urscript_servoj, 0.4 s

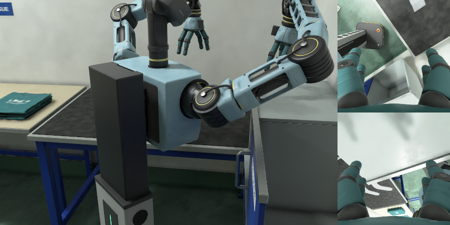R joints 131 45 -97 90 -51 107 33, 423 -183 1259, -6 17 -98, -94 -33 0, 112, tips 19 -66 131, 19 66 131, -19 66 131, -19 -66 131. L joints 154 48 -118 103 -47 104 54, 381 218 1258, 0 0 -100, 100 9 0, 112, tips 19 66 131, 19 -66 131, -19 -66 131, -19 66 131. Torso joints 724. Base. Camera -550 -899 1562, 54 76 -38, 81 -59 -2
servoj([2.2896, 0.7895, -1.6854, 1.5728, -0.8878, 1.8659, 0.5734]) # right
rq_move(0) # right
set_thumb([0.019, -0.066, 0.131]) # right
set_index([0.019, 0.066, 0.131]) # right
set_middle([-0.019, 0.066, 0.131]) # right
set_ring([-0.019, -0.066, 0.131]) # right
servoj([2.6865, 0.8463, -2.0676, 1.7900, -0.8167, 1.8155, 0.9412]) # left
rq_move(0) # left
set_thumb([0.019, 0.066, 0.131]) # left
set_index([0.019, -0.066, 0.131]) # left
set_middle([-0.019, -0.066, 0.131]) # left
set_ring([-0.019, 0.066, 0.131]) # left
set_torso([0.724])
set_base([0.000, 0.000, 0.0000])

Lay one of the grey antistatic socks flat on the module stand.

servoj([2.2914, 0.7907, -1.6845, 1.5768, -0.8870, 1.8652, 0.5765]) # right
servoj([2.6888, 0.8489, -2.0673, 1.7931, -0.8164, 1.8165, 0.9424]) # left
set_base([0.065, 0.057, 0.2585])
